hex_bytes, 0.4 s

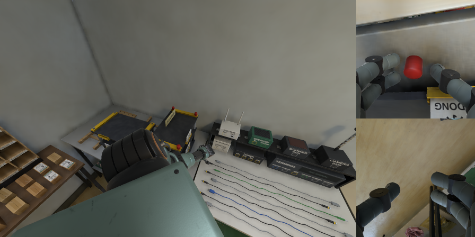R 287 744 -284, 15 98 -9, -22 12 97, 36, tips 0 -27 145, 12 26 147, -12 26 147. L 119 875 537, -28 91 30, -62 6 -78, 34, tips 0 26 146, 12 -26 147, -12 -25 147. Base. Head 65 40. Camera 1695, 0 64 77, 100 0 0

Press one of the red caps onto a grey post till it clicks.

800800800800800800B65800800800800800800800800800800800800800800800FFF8006D37798008E57AA8008E77AE800800800800800
